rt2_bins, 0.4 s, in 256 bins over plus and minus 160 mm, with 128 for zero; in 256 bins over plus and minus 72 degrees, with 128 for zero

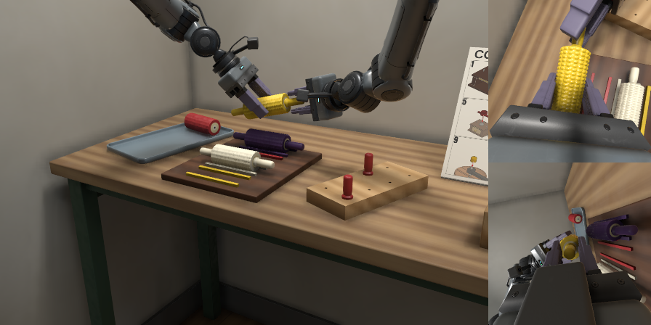R 265 122 151, 36 89 -27, -8 -26 -96, 31. L 256 202 133, 29 -60 -75, -95 -13 -27, 46. Base. Camera -809 -456 459, 77 53 -35, 55 -83 -3

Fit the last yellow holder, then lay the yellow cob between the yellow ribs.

0 130 96 136 127 128 128 170 126 128 128 128 128 128 156 128 128 128
